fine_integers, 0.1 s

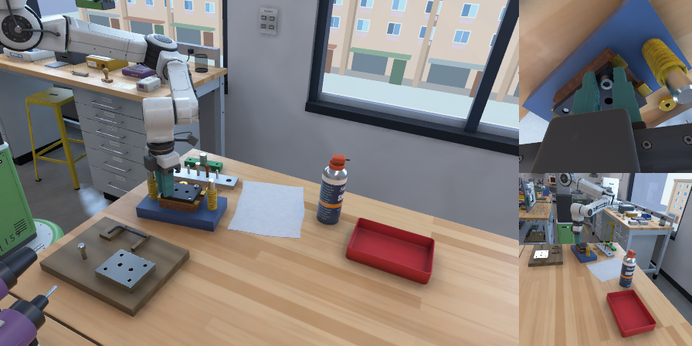R 734 13 90, 0 0 -100, -92 39 0, 18. Base. Camera 1285 -685 667, -31 80 -51, 92 39 4
73399,1268,9008,17362,-26140,-11,1836,0,0,0

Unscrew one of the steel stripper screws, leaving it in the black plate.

73412,1326,8992,9747,-29814,47,1836,-12,0,1
